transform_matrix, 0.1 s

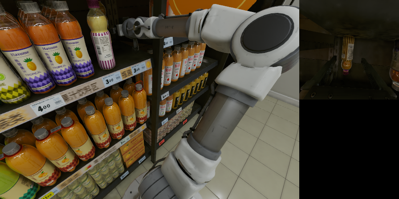R 592 -241 1198, 98 -3 -17, 3 100 0, 80. Camera -17 83 1340, 56 -51 -65, -67 -74 0
matrix: -0.175 0.033 0.984 0.592 0.005 0.999 -0.032 -0.241 -0.985 -0.001 -0.175 1.198; gripper: 0.080

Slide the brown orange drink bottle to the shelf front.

matrix: -0.173 0.060 0.983 0.625 0.011 0.998 -0.059 -0.246 -0.985 0.001 -0.174 1.200
